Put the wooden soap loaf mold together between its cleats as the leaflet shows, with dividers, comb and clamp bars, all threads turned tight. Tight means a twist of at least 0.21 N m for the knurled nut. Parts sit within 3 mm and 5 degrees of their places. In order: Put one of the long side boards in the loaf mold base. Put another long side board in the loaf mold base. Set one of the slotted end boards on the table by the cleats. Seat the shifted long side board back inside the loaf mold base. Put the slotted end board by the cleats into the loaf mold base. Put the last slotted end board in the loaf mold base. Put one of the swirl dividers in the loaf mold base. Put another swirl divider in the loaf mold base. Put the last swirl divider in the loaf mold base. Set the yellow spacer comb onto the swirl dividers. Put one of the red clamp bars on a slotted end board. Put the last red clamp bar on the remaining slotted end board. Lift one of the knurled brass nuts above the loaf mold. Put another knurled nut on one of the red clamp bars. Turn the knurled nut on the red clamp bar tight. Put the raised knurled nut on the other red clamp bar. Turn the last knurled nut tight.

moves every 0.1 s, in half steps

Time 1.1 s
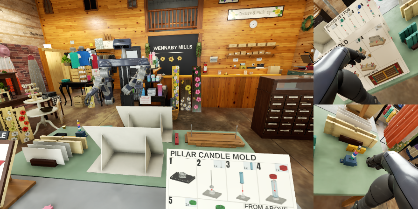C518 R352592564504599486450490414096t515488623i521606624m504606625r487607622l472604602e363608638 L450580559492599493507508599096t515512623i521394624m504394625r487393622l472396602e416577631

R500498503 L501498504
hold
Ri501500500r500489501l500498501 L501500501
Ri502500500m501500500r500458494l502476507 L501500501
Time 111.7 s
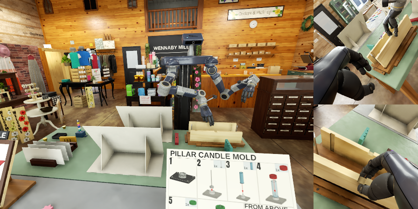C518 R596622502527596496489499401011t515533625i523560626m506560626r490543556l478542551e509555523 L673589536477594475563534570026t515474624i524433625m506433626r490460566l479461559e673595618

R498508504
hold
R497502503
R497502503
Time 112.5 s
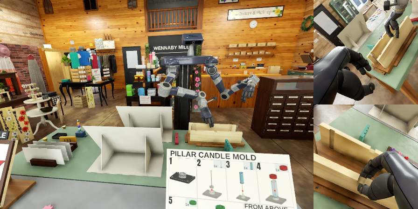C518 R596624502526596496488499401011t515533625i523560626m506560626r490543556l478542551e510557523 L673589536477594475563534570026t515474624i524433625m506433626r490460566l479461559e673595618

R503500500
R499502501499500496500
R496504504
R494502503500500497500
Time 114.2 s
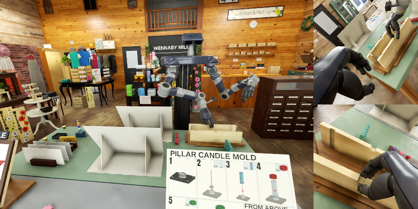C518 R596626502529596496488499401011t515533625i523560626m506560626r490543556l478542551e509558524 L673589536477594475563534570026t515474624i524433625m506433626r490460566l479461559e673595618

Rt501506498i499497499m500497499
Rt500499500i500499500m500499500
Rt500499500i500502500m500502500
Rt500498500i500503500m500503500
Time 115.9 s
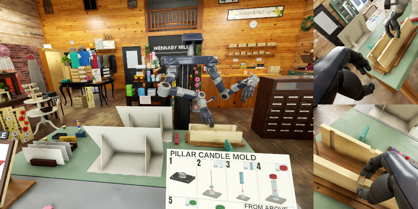C518 R596623502529596496488499401025t515527624i523567626m507567625r490540566l479539559e509557524 L673589536477594475563534570026t515474624i524433625m506433626r490460566l479461559e673595618

R499444499500496500500e492468491
R499438493500492500500m500499500e488456490
R501446483500484500500
R504458472499474501500
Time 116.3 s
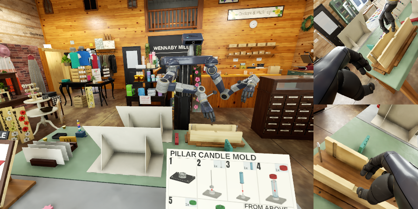C518 R597611499529596498497499400025t515527624i523567626m507566625r490540566l479539560e506549522 L673589536477594475563534570026t515474624i524433625m506433626r490460566l479461559e673595618

R504468466498468504500
R506474465498468507500
R507478463498468513500e507450490
R510480464497468514500e512448489
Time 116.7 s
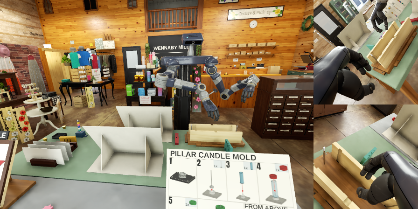C518 R598606491521598503522499402025t515527624i523567626m507566625r490540566l479539560e504540521 L673589536477594475563534570026t515474624i524433625m506433626r490460566l479461559e673595618

R508484465495468515500
R507488466494468517500
R508490468494468517500
R507492469492470518500
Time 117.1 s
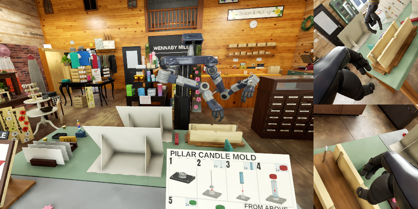C518 R600604483508600503545499411025t515527624i523567626m507566625r490540566l479539560e508531520 L673589536477594475563534570026t515474624i524433625m506433626r490460566l479461559e673595618

R507494469491470517500
R507498469489470515500e529482493
R507500469487470515500
R507504469487468515500
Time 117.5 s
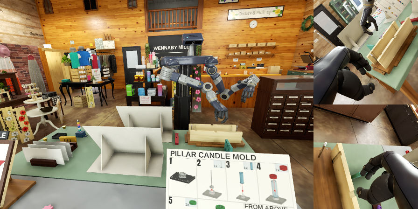C518 R601604476495600495564499424025t515527624i523567626m507566625r490540566l479539560e514527518 L673589536477594475563534570026t515474624i524433625m506433626r490460566l479461559e673595618

R507508469488468514500
R505512470485470514500
R505514470484470512500
R505518470485470511500e519508496
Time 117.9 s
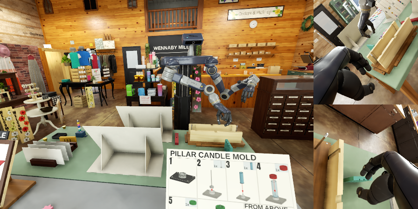C518 R603607468488598483581499441025t515527624i523567626m507566625r490540566l479539560e518529517 L673589536477594475563534570026t515474624i524433625m506433626r490460566l479461559e673595618

R505522470486468508500
R506522468486466508500
R504526466490466507500
R504530466491466505500
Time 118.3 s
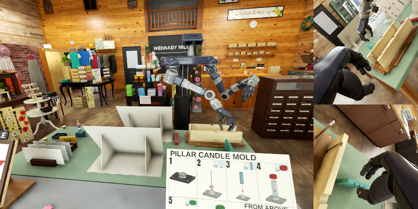C518 R605613460488595472593500463025t515527624i523567626m507566625r490540566l479539560e521534516 L673589536477594475563534570026t515474624i524433625m506433626r490460566l479461559e673595618

R503530465491466502500
R503530465494468500500
R501526472497472500500
R501518483497480500500
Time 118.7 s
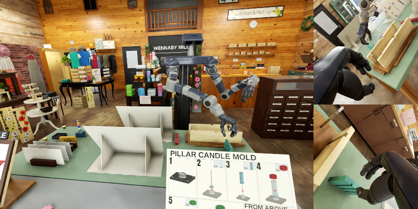C518 R606619452495594467599500484025t515527624i523567626m507566625r490540566l479539560e524547518 L673589536477594475563534570026t515474624i524433625m506433626r490460566l479461559e673595618

R499508493497490500500
R500502500499496501500
hold
hold
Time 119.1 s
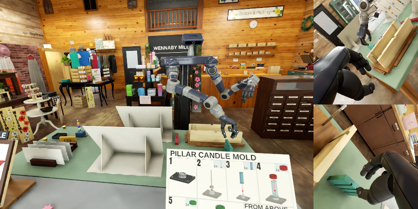C518 R606620452495594466599500487025t515527624i523567626m507566625r490540566l479539560e525550518 L673589536477594475563534570026t515474624i524433625m506433626r490460566l479461559e673595618

R497508503e508504500
R497520503e510510502
R497530503e514520503
R498534504e514526506
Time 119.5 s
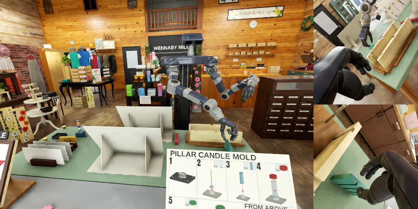C518 R606625452495594466599500487025t515527624i523567626m507566625r490540566l479539560e526552518 L673589536477594475563534570026t515474624i524433625m506433626r490460566l479461559e673595618

R500530503e514522506
R500526503e513518505
R499518501e511514503
R497514503e508510503
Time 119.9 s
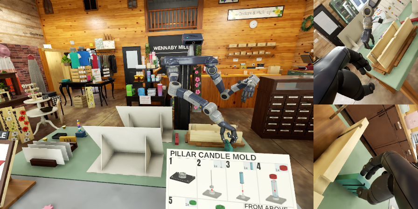C518 R606631452495594466599500487025t515527624i523567626m507566625r490540566l479539560e528556519 L674589536477594475563534570026t515474624i524433625m506433626r490460566l479461559e673595618

R497506503
hold
hold
Rt500505500i500494500m500495500
hold
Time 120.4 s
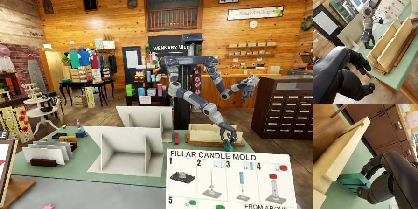C518 R606631452495594466599500487020t515529624i523564626m507564625r490540566l479539560e529556520 L673589536477594475563534570026t515474624i524433625m506433626r490460566l479461559e673595618

Rt500505500i500494500m500495500
Rt500505500i500494500m500495500
Rt500504500i500494500m500495500
Rt500502500i500494500m500495500
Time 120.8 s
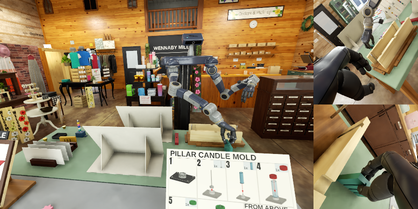C518 R606631452495594466599500487011t515532625i524558626m507559626r490540566l479539560e529556520 L673589536477594475563534570026t515474624i524433625m506433626r490460566l479461559e673595618

Rt500503499i500497499m500499499
Rt500508497i499497498m499498498r500500498l500501499
Rt501512496i499496498m499497498r500500497l500500497
Rt501511497l501500497
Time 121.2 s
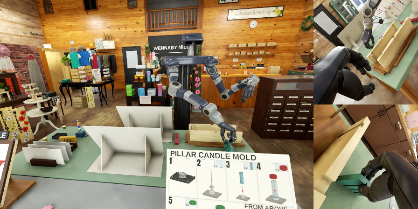C518 R606631452495594466599500487010t515534624i524558626m506559625r490540564l479539558e529556520 L673589536477594475563534570026t515474624i524433625m506433626r490460566l479461559e673595618

Rr500500497l501500497
Rt501509498i499495498m500495498r500500497l501501497
hold
Rr500500497l500500498
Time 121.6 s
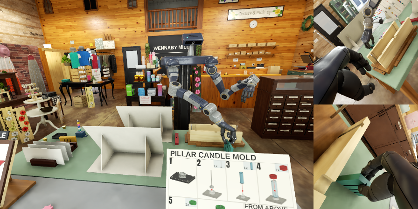C518 R606631452495594466599500487009t515533624i524557626m506559625r490540561l479540555e528556520 L673589536477594475563534570026t515474624i524433625m506433626r490460566l479461559e673595618

Rr500500497l500500498
R499488501
R499470501r500501497l500501498
R497450503
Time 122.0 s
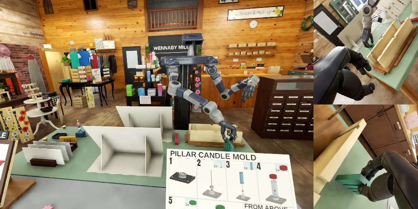C518 R606627452495594466599500487009t515533625i524557625m506558625r491541558l479540552e528554519 L674589536477594475563534570026t515474624i524433625m506433626r490460566l479461559e673595618

R497432506
R502420509r499501499l500501499
R508416517e486444491
R517420530e492438491
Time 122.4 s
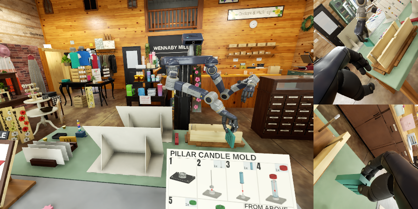C518 R607610454495594466599500487009t515533625i524557625m506558625r490542557l478541551e523544517 L673589536477594475563534570026t515474624i524433625m506433626r490460566l479461559e673595618

R526424546500502497500r500501499e492436494
R536432562
R544442571500504500500
R548458576500504500500
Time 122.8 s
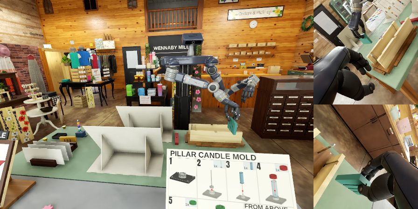C518 R616597467495594466599499485009t515533625i524557625m506558625r490542556l478542551e522529516 L673589536477594475563534570026t515474624i524433625m506433626r490460566l479461559e673595618

R551478581500504497500e530456500
R549500583e538466500
R549520580500504497500
R540528567
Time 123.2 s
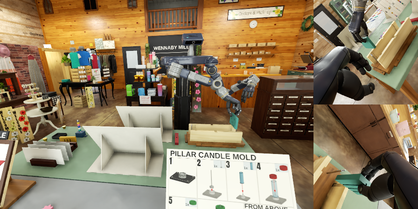C518 R627598485496594465598498482009t515533625i524557625m506559625r490542556l478542551e530522516 L674589536477594475563534570026t515474624i524433625m506433626r490460566l479461559e673595618

R529528552
R516518532
R505508514
hold
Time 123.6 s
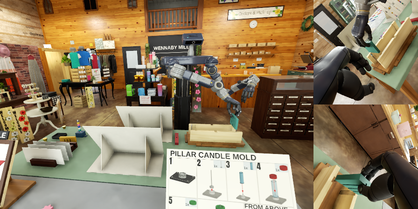C518 R631602490496594466598498482009t515533625i524557625m506558625r490542556l478542551e534524516 L674589536477594475563534570026t515474624i524433625m506433626r490460566l479461559e673595618

hold
hold
R499500501497500500500
R498504504494502503500
R497510506493502504500e514500501
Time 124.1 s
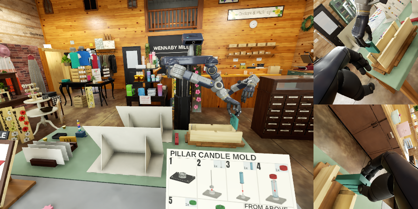C518 R631602490495593464598498482009t515533625i524557625m506558625r490542556l478542551e535524516 L674589536477594475563534570026t515474624i524433625m506433626r490460566l479461559e673595618

R498512504490502504500e514502501
R498510504491500502500e511504500
R498506504493500501500
R497502503
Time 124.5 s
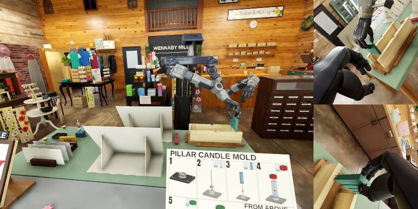C518 R631605490493591458598499481009t515533625i524557625m506558625r490542556l478542551e537525516 L674589536477594475563534570026t515474624i524433625m506433626r490460566l479461559e673595618

R497502503
hold
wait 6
R496500501
hold
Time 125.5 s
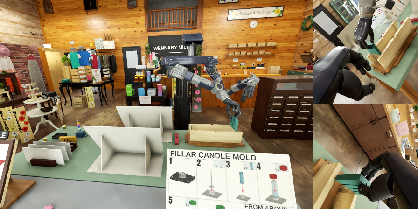C518 R630605490493590458598499481009t515533625i524557625m506559625r490542556l478542551e537525516 L674589536477594475563534570026t515474624i524433625m506433626r490460566l479461559e673595618

R496502501
hold
R497502503
R497504503
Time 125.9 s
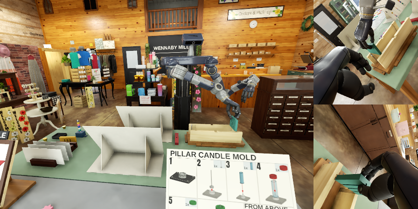C518 R630606490493590458598499481009t515533625i524557625m506558625r490542556l478542551e537526516 L674589536477594475563534570026t515474624i524433625m506433626r490460566l479461559e673595618

R498502504
R498500504
R498500504501500501500
R497500503503500500500
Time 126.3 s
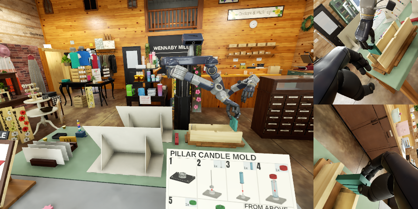C518 R630607491492591458598499481009t515533625i524557625m506558625r490542556l478542551e537526516 L674589536477594475563534570026t515474624i524433625m506433626r490460566l479461559e673595618

R496500498504500499500
R497500497504500499500
hold
hold
